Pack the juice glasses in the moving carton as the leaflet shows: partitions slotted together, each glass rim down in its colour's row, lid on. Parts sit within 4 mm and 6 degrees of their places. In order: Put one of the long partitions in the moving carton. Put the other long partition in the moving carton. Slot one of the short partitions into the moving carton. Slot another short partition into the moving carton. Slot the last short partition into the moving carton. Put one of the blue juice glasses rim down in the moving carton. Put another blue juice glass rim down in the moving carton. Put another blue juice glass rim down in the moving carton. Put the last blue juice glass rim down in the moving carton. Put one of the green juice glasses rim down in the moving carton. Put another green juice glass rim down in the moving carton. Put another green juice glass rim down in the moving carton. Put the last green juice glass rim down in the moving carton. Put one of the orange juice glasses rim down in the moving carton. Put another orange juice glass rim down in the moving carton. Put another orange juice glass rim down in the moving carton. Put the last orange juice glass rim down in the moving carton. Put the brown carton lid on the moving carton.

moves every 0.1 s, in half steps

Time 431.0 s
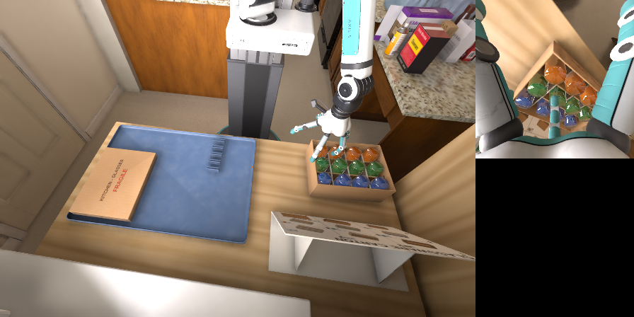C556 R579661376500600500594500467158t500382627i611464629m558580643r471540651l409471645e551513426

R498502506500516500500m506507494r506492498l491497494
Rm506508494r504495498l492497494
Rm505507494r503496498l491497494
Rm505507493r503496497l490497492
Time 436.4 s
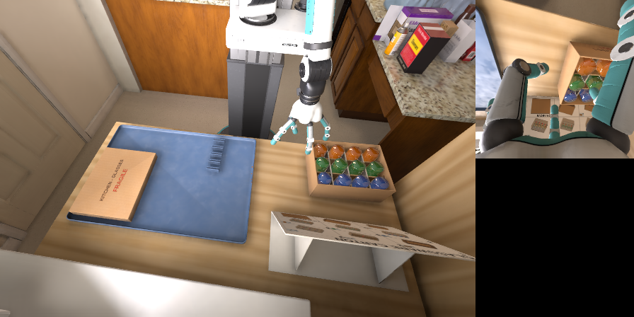C556 R556653379511599488559484421110t500471647i611464629m547565647r453564647l388464629e534501433

R438502506491542492500
R444502508494538491500
R449502507496532492500
R458502505496524495500
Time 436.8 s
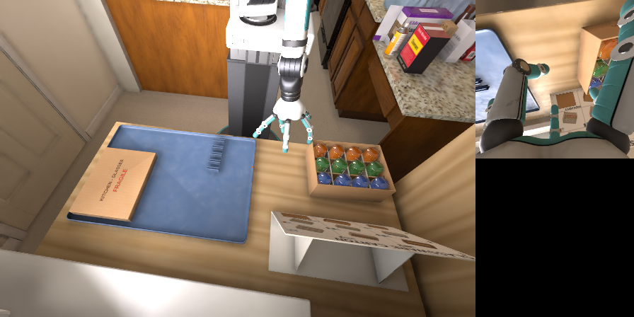C556 R545653380513597481535478409109t500472647i611464629m547565647r453564647l388464629e528500433

R465500505495520497500
R471500504496520495500
R472502505496518495500
R472502505496516495500
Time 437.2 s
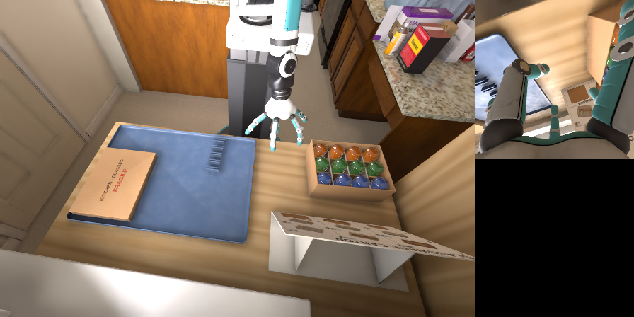C556 R537654380513596476518474405109t500472647i611464629m547565647r453564647l388464629e524499433

R473500504496516495500
R473498504496518495500
R471498504495520497500
R463500504496524495500
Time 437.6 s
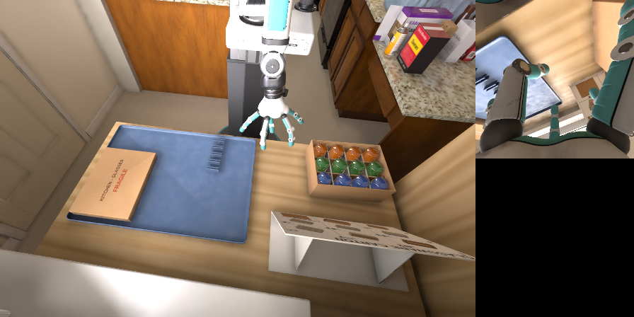C556 R531654381512595472504471404109t500472647i611464629m547565647r453564647l388464629e521499433

R458500505494528494500
R452500506494530494500
R445500506494536491500
R433502506493544488500
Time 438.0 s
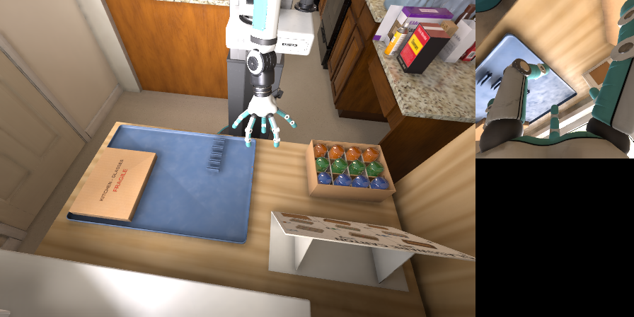C556 R521655381510593466480468407109t500472647i611464629m547565647r453564647l388464629e516499433

R407504509490560486500
R384504511485576483500
R374504511485584480500
R374504511486582478500
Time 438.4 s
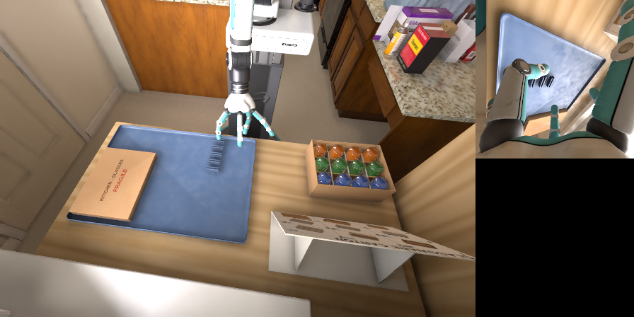C556 R498656383501589454433467434109t500472647i611464629m547565647r453564647l388464629e504501433

R380504510489574471500
R385504509487566462500
R391502508485558458500
R395504509486552457500
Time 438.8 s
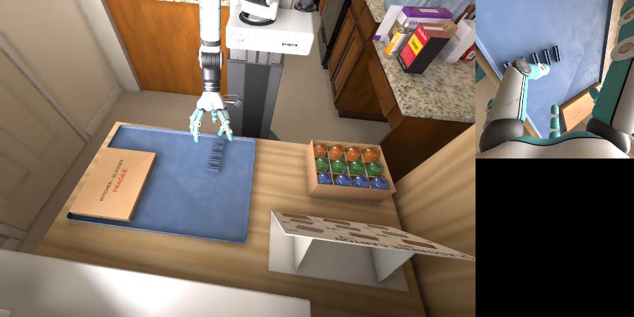C556 R476657384499585447405483474109t500472647i611464629m547565647r453564647l388464629e486505436

R394504510485552454500
R388504511483554450500
R381506511481558446500
R377506514480562443500
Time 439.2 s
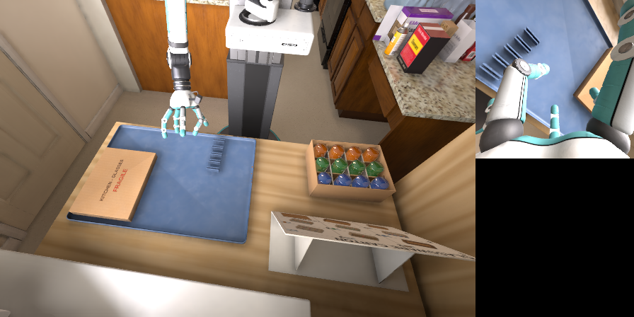C556 R452658385506577437402518513109t500472647i611464629m547565647r453564647l388464629e467512443

R376506512482562442500
R377506511482562442500
R377506511482562442500
R377504511480564443500
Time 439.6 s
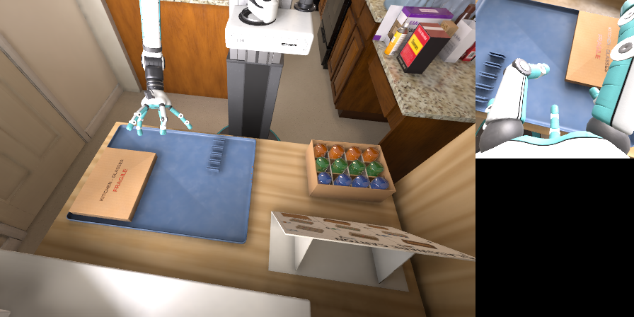C556 R422659387504563423441564549109t500472647i611464629m547565647r453564647l388464629e451524451

R381504509480562443500
R391504508481556449500
R408504508486548457500
R433502506490538469500
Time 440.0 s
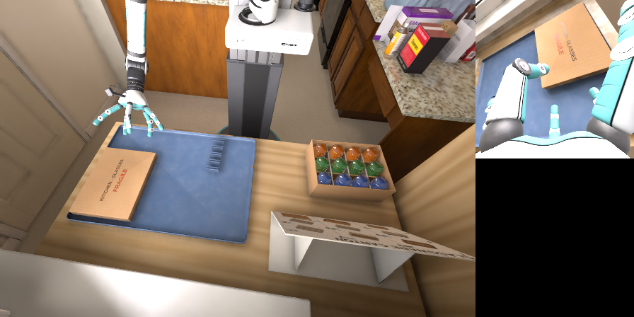C556 R399660389495554416488583554109t500472647i611464629m547565647r453564647l388464629e442535456

R457498502492526480500
R483498500497512491500
hold
hold
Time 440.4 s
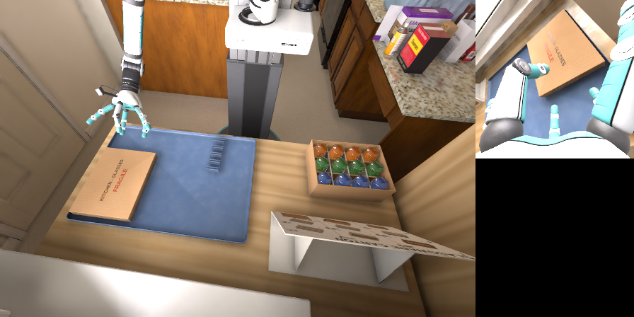C556 R391661389489552415507586551109t500472647i611464629m547565647r453564647l388464629e441537456

hold
hold
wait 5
R503496499
hold
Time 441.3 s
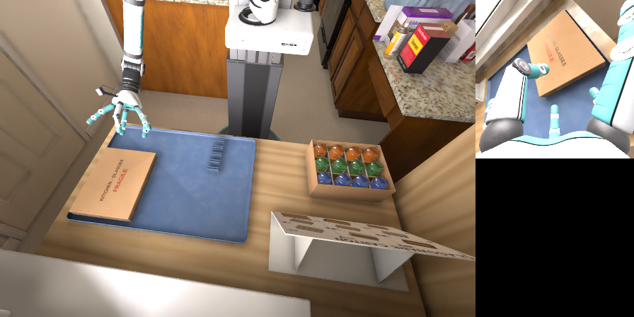C556 R391661389489552415507586551109t500472647i611464629m547565647r453564647l388464629e441537456

hold
R502516487
R502536472
R501548460
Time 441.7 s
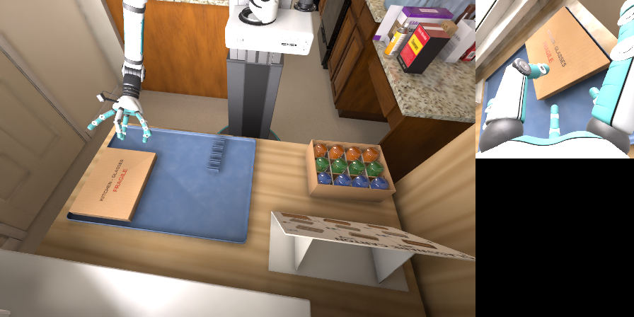C556 R391666385489552415507586551109t500472647i611464629m547565647r453564647l388464629e440541454

R499546456
R498530453497502501500
R497512454
R496500459
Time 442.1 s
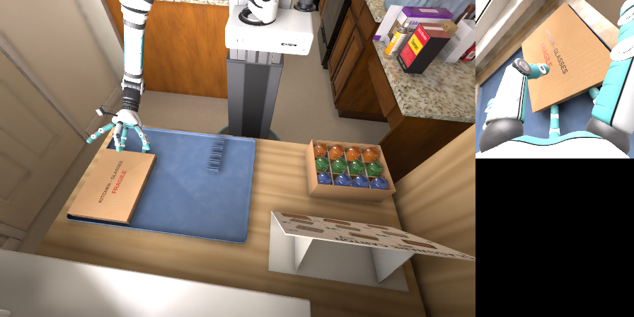C556 R390672374488551415507586550109t500472647i611464629m547565647r453564647l388464629e440549448

R498498467497500501500
R498498482
Rm500499500
Rm499498501
Rm499497501r501497500
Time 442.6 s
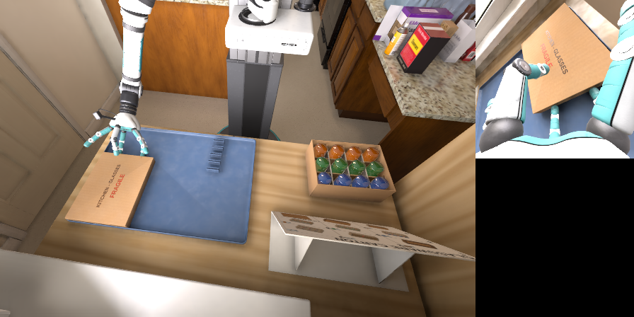C556 R389672371489550414507586550110t500472647i611464629m547565647r453565646l388464629e440551445

hold
Rm499496500r501496500
R503496499
R504496498499498502500r501496501
R503496495499494502500
R504496498499490502500
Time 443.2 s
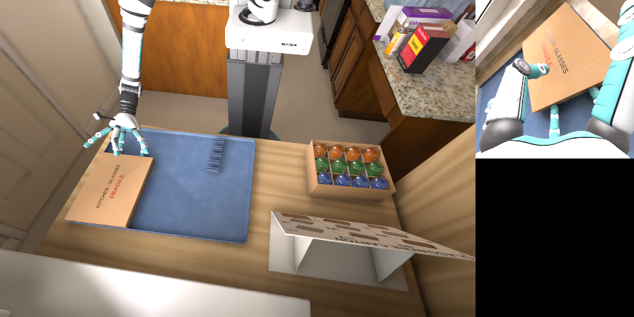C556 R390672371490551414506586550108t500472647i611464629m547564646r454563646l388464629e440551445

R506496499498486503500
R507494500499490509500m499501501r499503500
R510492500500494514500m499501502
R514490497501496520500m498500502
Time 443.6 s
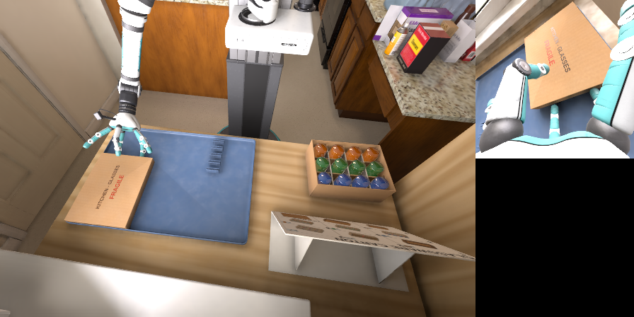C556 R391671370492550414496586551111t500472647i611464629m547567647r453564647l388464629e440550445

R514490497502498523500m498497502r500501500
R513490495502502523500m498493502
R512490493500506522500m499491501
R508492488499510519500m501492500
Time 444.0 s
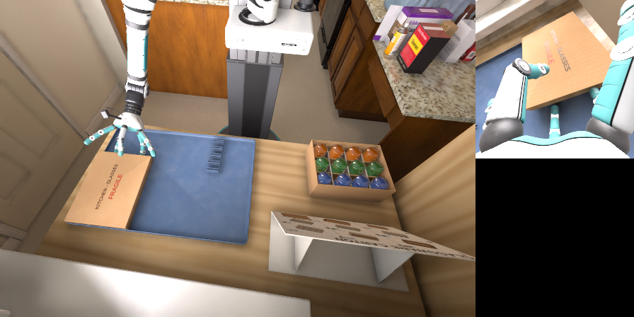C556 R393670369483550415484584552110t500472647i611464629m547566647r453565647l388464629e443547443

R505494486499514516500m502494500
R502494487499516509500m501495499
R500496490496514502500m499496500
R494494494496510495500m497498500
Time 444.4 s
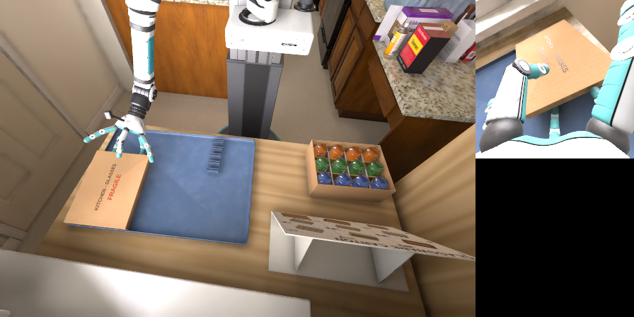C556 R393669367470547417485583553109t500472647i611464629m549563646r453565647l388464629e446545439

R494492498495508489500m495500501
R493492503493512488500m494502502
R494498508492514487500m494502502
R492500512488512482500m497502502r500499500
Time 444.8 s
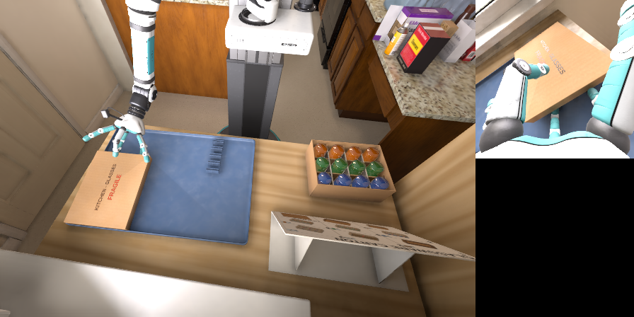C556 R391668367467547418498587550109t500472647i611464629m543565647r453565647l388464629e446545439

R489502512486506478500m502500500r500498500
R489504512485502475500m504499499
R489506509484498477500r500498500
R492502504485488483500
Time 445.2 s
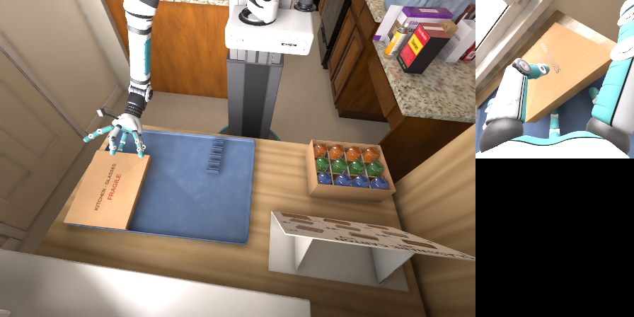C556 R388670369475542413514591540108t500472647i611464629m546565647r453563647l388464629e442549442

R497498501488480492500r500500499
R504492501490480500500m501500500r500501500
R509484501491484506500r500502500
R508478498494490508500r499502501
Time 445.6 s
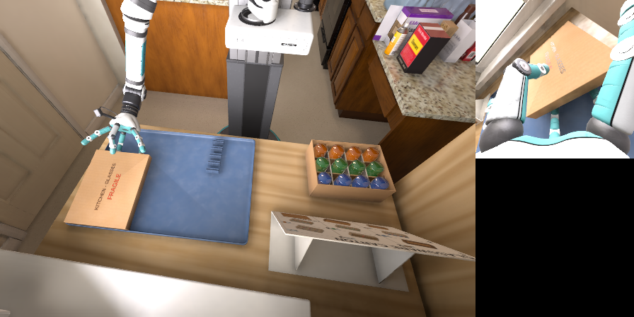C556 R389667368486536408508593535110t500472647i611464629m547565647r453565646l388464629e439554445

R503474495496494507500
R502468489497496505500r500500501
R500460486r501498500
R499456480
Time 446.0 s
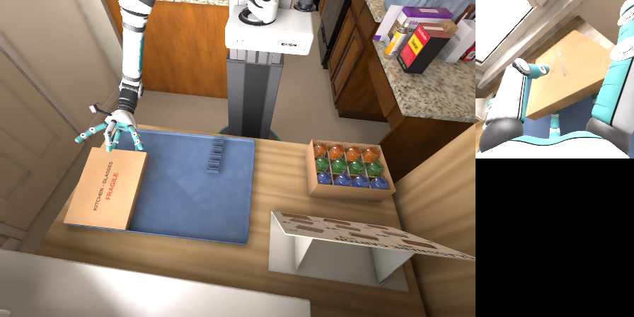C556 R389660366487534407504594534110t500472647i611464629m547565647r453565647l388464629e441550445

R498456474
R497456469
R498458467
R498462467
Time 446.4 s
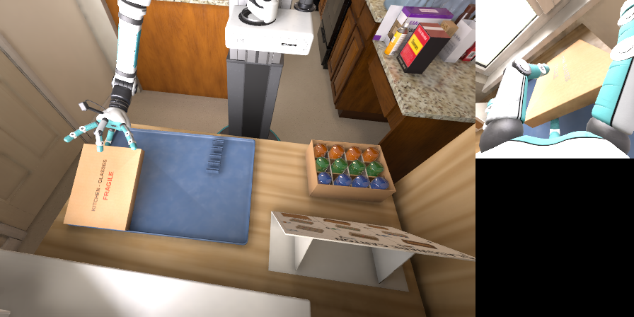C556 R388652359487534407505594534110t500472647i611464629m547565647r453565647l388464629e444545443

R498468467r499499500
R498476474
R500482483
hold
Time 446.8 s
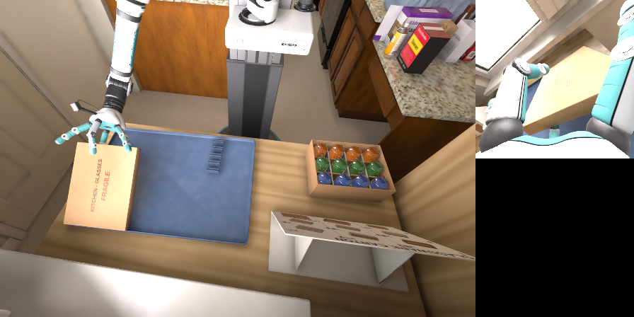C556 R387648353487534407504594534110t500472647i611464629m547565647r452564647l388464629e446543441

R501494498r501500500
hold
Rr501501500
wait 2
Rt500510501m492488502r509487502
Rt500517496m490487503
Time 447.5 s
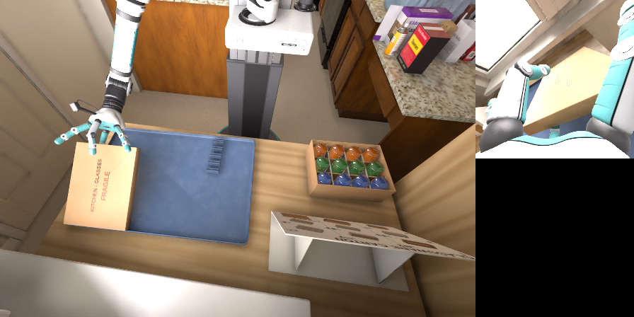C556 R387647353487534407504594534096t500477648i611464629m543559648r458559648l388464629e446542441

Rt500523490m490487502r509486502
Rt500524486m490487501r509487501
Rt500520487m491487500r509487500
Rt500517488m491487499r510487499
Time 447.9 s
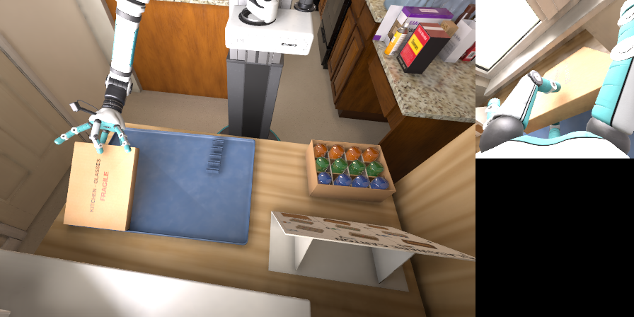C556 R387647353487534407504594534059t500506632i611464629m531543649r469543649l388464629e446542441

Rt500515488m491487498r509487498
Rt500514487m492488497r508489498
Rt500513488m491488497r508489498
R503498502t500513490m492487496r508488497
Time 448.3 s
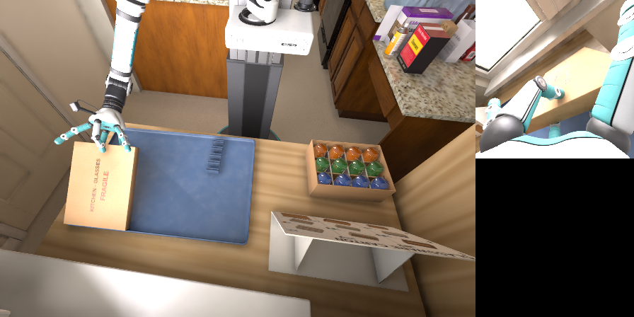C556 R387647353487534407504594533050t500514627i611464629m524535647r476535647l388464629e446542441

Rm493487496r507487497
Rt500514487m494486496
Rt500514485m497486497r505488497
R502498501t500514484m499485497
R502494501
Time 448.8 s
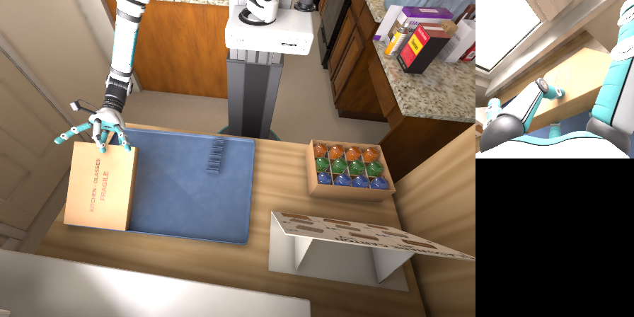C556 R387647353487533406504594533049t500516629i611464629m523534646r478535647l388464629e446543441

R502492501
R503492502
R503490502
R503486502
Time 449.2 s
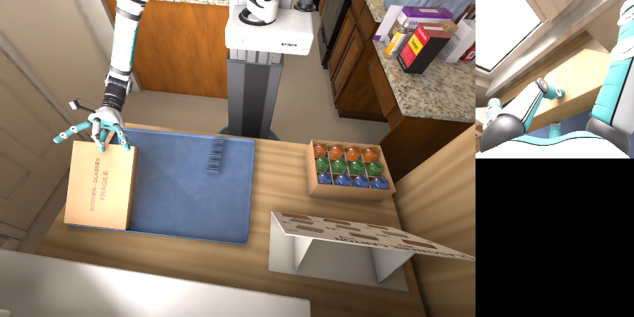C556 R387646353487533407505594533049t500516629i611464629m523534647r478535647l388464629e446542441

R503472502
R502454504
R503440507
R503436507
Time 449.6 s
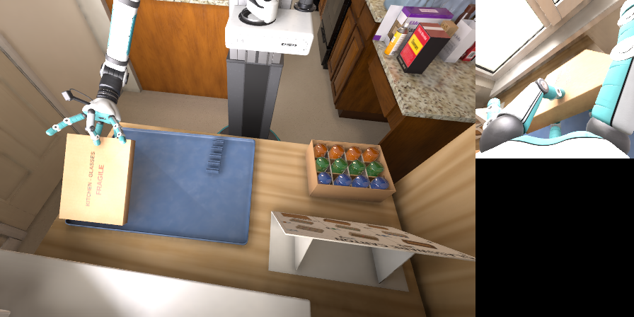C556 R387636354487534407505594534050t500516629i611464629m523534647r478536647l388464629e449535443

R503444507
R502456504
R502476501
R502490501
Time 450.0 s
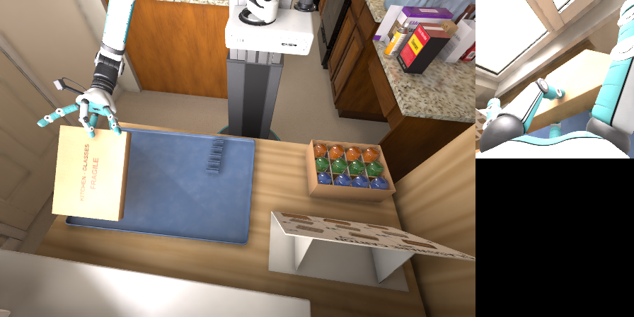C556 R387629355487534407505594534050t500516629i611464629m523534647r478536647l388464629e451528444

hold
hold
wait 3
R531492504500494500500
R564484505500488500500
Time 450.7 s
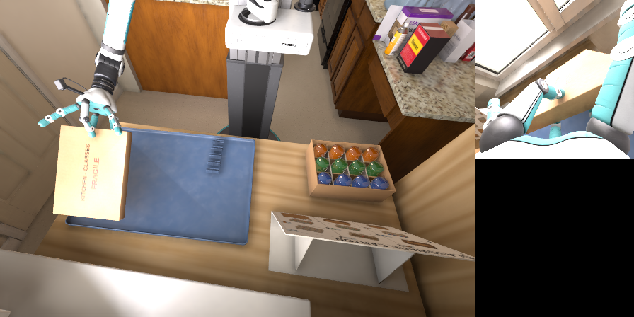C556 R388629355488534407504594534050t500516629i611464629m523534647r478536647l388464629e452527445

R595476506500482500500
R616474506498476499500
R630474508498470499500
R631474509500466500500
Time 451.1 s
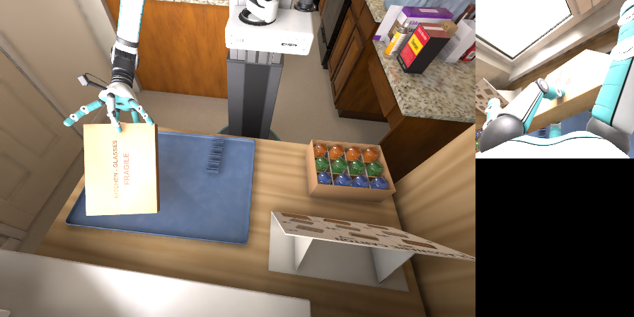C556 R413624356504534406499594534050t500516629i611464629m523534647r478536647l388464629e459518445

R631476509500462500500
R633478508498458499500
R631478506498452499500
R631478506500448500500
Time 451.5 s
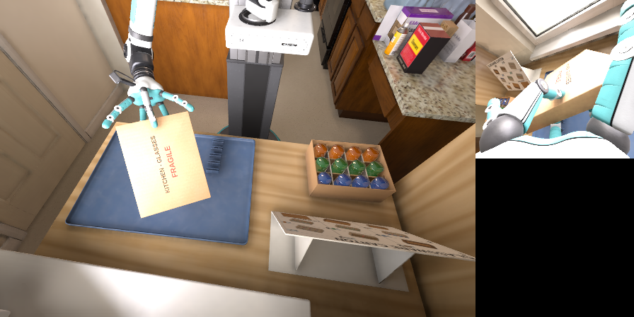C556 R442619357532534412488594532050t500516629i611464629m523534647r478536647l388464629e466511445

R633482508500446500500
R633484508498446499500
R631486506498444499500
R631488506501444498500
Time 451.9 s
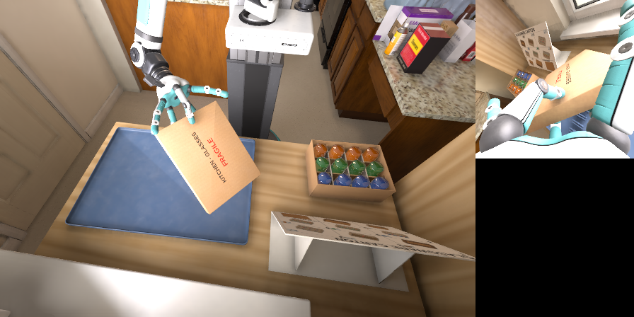C556 R468616359559534427478594526050t500516629i611464629m523534647r478536647l388464629e473509440

R634490506501446498500
R634492506498450499500
R634494506498454499500
R634496506500458500500
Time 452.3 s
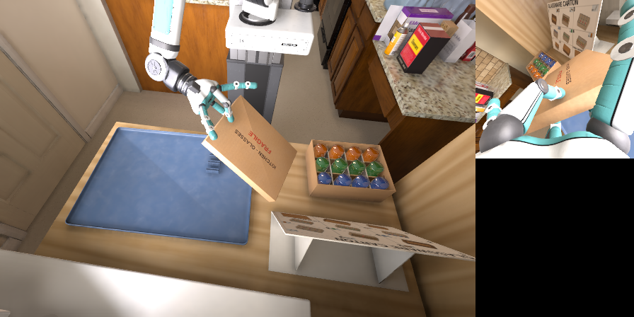C556 R497615360582534455470594516050t500516629i611464629m523534647r478536647l388464629e482509433

R634496506500462500500
R633498508501468498500
R619498506501474498500
R602498506498478499500
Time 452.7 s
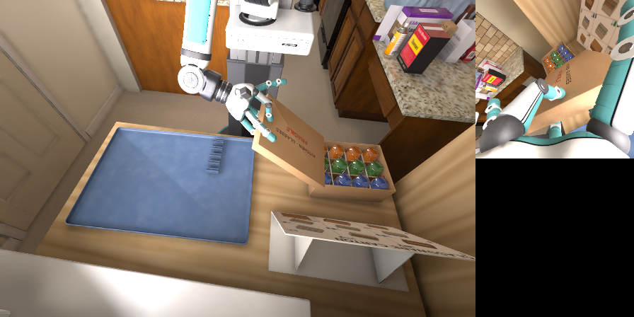C556 R529615362592535480466594508050t500516629i611464629m523534647r478536647l388464629e494508427

R574498504498484499500
R550500505501490498500
R524498504
R506498502
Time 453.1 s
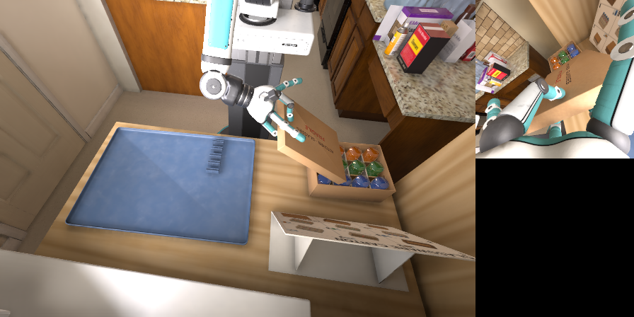C556 R541615363593534488466594505050t500516629i611464629m523534647r478536647l388464629e500508424

R499498502498500499500
hold
hold
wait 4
R495498504
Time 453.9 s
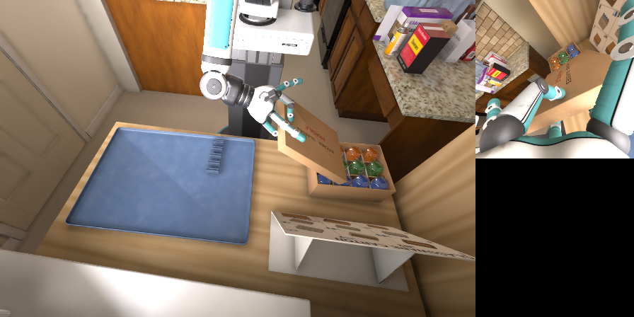C556 R541615363593534488466594505050t500516629i611464629m523534647r478536647l388464629e500508424

hold
hold
hold
R526498501
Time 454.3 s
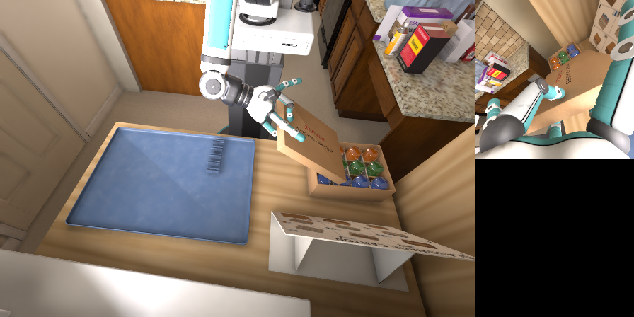C556 R541615363593534488466594505050t500516629i611464629m523534647r478536647l388464629e500508424

R556500499
R579502498497498501500
R589500497
R593500498497498501500
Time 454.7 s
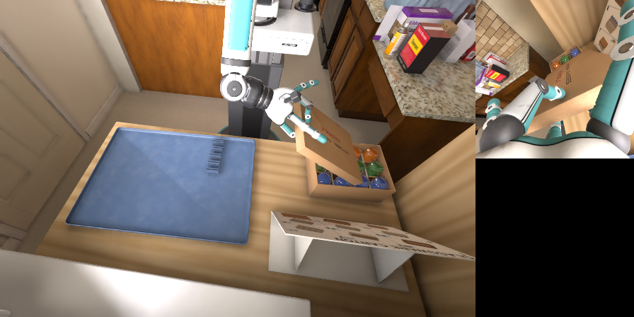C556 R557615362593534488466594504050t500516629i611464629m523534647r478536647l388464629e508508423

R593500498
R592500497497498498500
R592500497497498498500
R592502497497498501500
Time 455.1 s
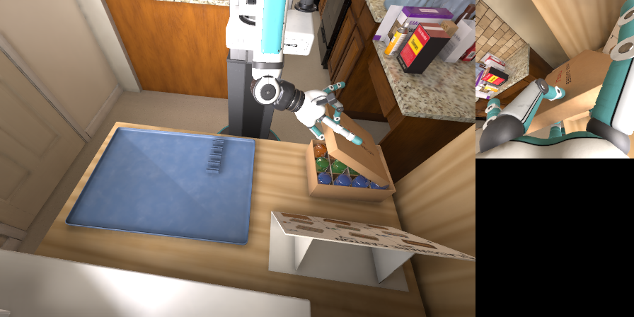C556 R577616361594534489466594501050t500516629i611464629m523534647r478536647l388464629e518508422

R589502497
R578502499498500499500
R562506498498500499500
R536518500
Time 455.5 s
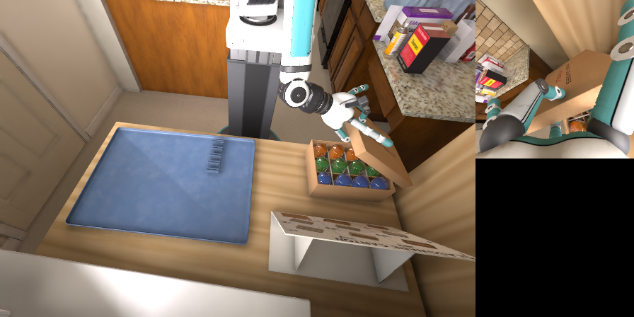C556 R595617360593534490466594500050t500516629i611464629m523534647r478536647l388464629e528510421

R513530502498500499500
R502534501
R499528502
R498516499
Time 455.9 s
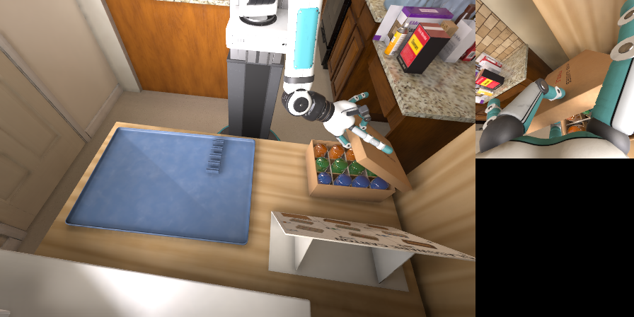C556 R597624360594534490466594500050t500516629i611464629m523534647r478536647l388464629e529515416

R497504493
R496498492
R496498492
R498502496503502499500
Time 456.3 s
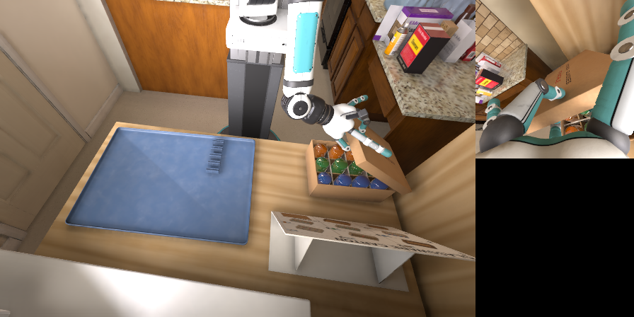C556 R597625358594534490466594500050t500516629i611464629m523534647r478536647l388464629e529516415

R497508498506504499500
R496512499506506499500
R494514501504506501500
R494516506
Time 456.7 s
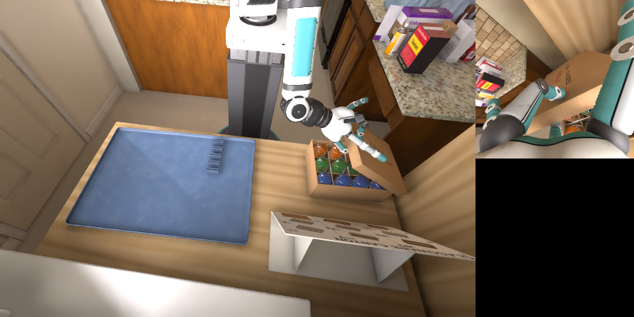C556 R596628357593534489466594505050t500516629i611464629m523534647r478536647l388464629e529518414

R493518507
R491516506
R492510504
R495504504
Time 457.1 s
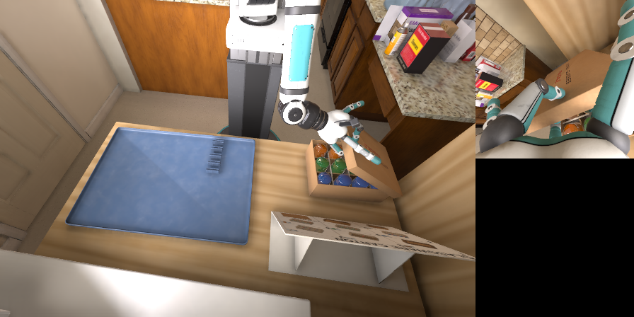C556 R595632358593534488466594505050t500516629i611464629m523534647r478536647l388464629e529520412

R498500503
hold
R499498502500500500500
Rt500498503m498494500r500492500
Rt500483512m497490500r501487499
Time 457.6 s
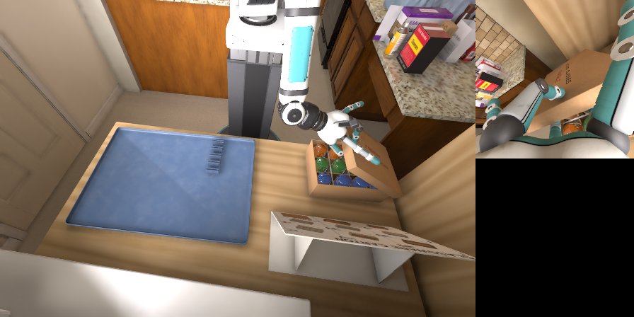C556 R595632358593534488466594505050t500515630i611464629m523534647r478536647l388464629e529520412

Rt500491502m497488499r500484498
R498496503t500489504m496488498r501484496
Rt500476513m499499499r502490496
Rt500477512m501506500r503498498
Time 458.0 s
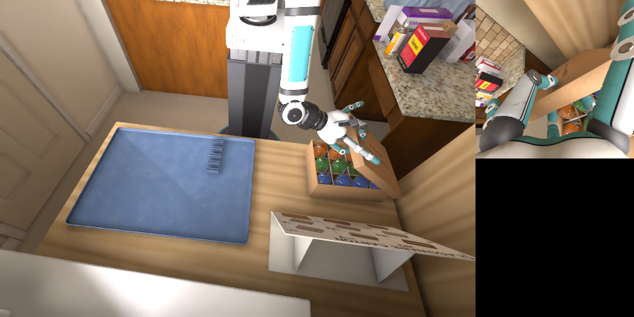C556 R595632358593534488466594505030t500489645i611464629m520523646r479518644l388464629e529520412

Rt500476510r502508500
Rt500474507r500515503
Rt500473506r499516503
Rt500472503r498510502
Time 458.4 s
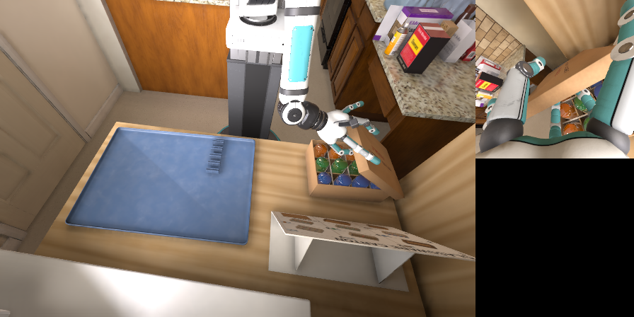C556 R595632358593534488466594505064t500456655i611464629m521530647r480534647l388464629e529520412

Rt500472500r498500501
Rt500472497m501499500r499495500
Rt500472495
R496500502t500477494
